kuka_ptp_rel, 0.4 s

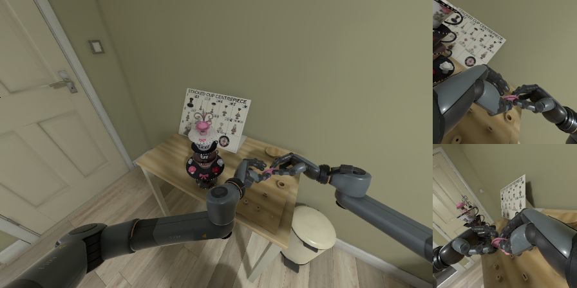R joints -23 73 -2 109 -20 40 149, 461 -260 899, -2 94 -34, 99 6 12, 0, tips 17 38 123, 24 55 124, 6 52 124, -13 42 56. L joints 42 25 -74 114 -21 -49 147, 456 -217 903, 12 -93 -33, -99 -11 -5, 20, tips 17 -29 123, 25 -65 125, 6 -66 125, -13 -40 67. Torso joints 532. Base. Head -6 39. Camera 135 -10 1298, 78 -9 -62, -11 -99 0

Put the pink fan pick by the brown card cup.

L: PTP_REL {A1 0.32, A2 -0.86, A3 -0.02, A4 -0.88, A5 0.66, A6 -0.04, A7 -0.13}
L: GRIP(19.3)
L: SET_thumb({thumb_x 0.0, thumb_y -1.6, thumb_z -0.2})
L: SET_index({index_x -0.2, index_y 1.5, index_z 0.0})
L: SET_middle({middle_x 0.0, middle_y 2.0, middle_z -0.5})
